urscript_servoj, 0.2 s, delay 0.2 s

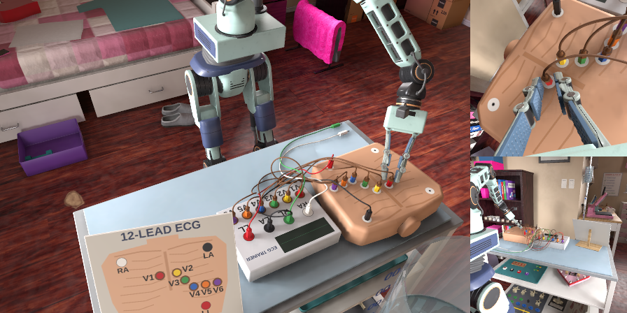R joints -27 65 -1 70 -53 45 110, 705 155 115, 44 -42 -79, -70 -71 -2, 21. Torso joints 421. Base. Camera 1157 -542 860, -65 31 -69, 43 90 0
servoj([-0.4647, 1.1326, -0.0089, 1.2152, -0.9334, 0.7813, 1.9282])
rq_move(216)
set_torso([0.421])
set_base([0.000, 0.000, 0.0000])

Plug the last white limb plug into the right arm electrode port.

servoj([-0.4700, 1.0491, 0.0088, 1.2611, -0.9004, 0.8208, 1.8996])
